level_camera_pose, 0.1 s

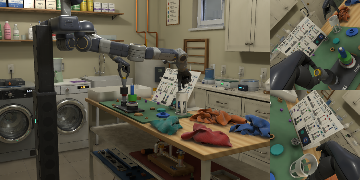R 294 268 1879, 0 100 0, 38 0 92, 64, tips 15 -7 124, 15 100 125, 6 43 74, -10 40 66, -21 39 60. L -75 217 2090, 0 100 0, -99 0 -12, 10, tips 15 -28 124, 15 -61 125, 7 -45 62, -10 -43 56, -22 -41 51. Base. Camera 451, 0 15 99, 100 0 0
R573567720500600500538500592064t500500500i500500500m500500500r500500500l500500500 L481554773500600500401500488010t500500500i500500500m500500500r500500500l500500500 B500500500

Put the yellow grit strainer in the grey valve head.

Rl499500499 L481554773500600500401500488000t501490498i501509498l501500501
